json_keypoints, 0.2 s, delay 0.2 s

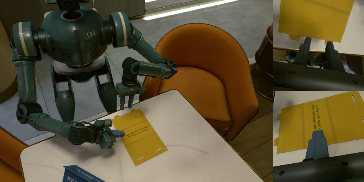R 488 98 803, -14 81 -57, 98 18 0, 0. L 351 158 808, 25 -17 -95, 17 -96 22, 31. Base. Camera 963 -33 1578, -65 25 -72, 32 95 5
{"right": {"points": [504.9, 0.9, 871.7, 477.9, 96.0, 802.9, 497.6, 99.5, 802.9]}, "left": {"points": [321.2, 179.2, 921.8, 355.6, 133.9, 813.1, 347.0, 182.5, 801.9]}, "base": [0.0, 0.0, 0.000]}

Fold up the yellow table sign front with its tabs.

{"right": {"points": [497.4, 3.3, 841.8, 471.6, 98.5, 772.7, 491.6, 101.9, 772.9]}, "left": {"points": [332.4, 160.6, 897.3, 342.7, 128.1, 779.5, 334.7, 178.0, 776.0]}}
